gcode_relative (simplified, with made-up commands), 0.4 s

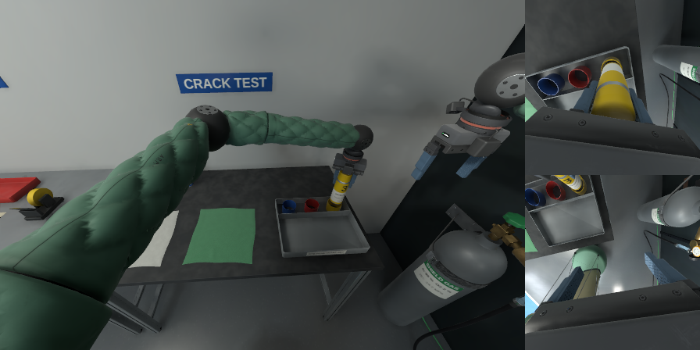R 480 -478 401, 0 0 -100, 0 -100 0, 110. L 703 -379 174, 0 0 -100, -48 -88 0, 51. Base. Camera 148 -16 696, 77 -4 -64, -6 -100 -1

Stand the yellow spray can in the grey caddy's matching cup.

T1 G91 G1 X-0.4 Y0.1 Z0.2
T2 G91 G1 X-0.1 Y1.2 Z-9.2 A0.0 B0.0 C0.0 S40.7
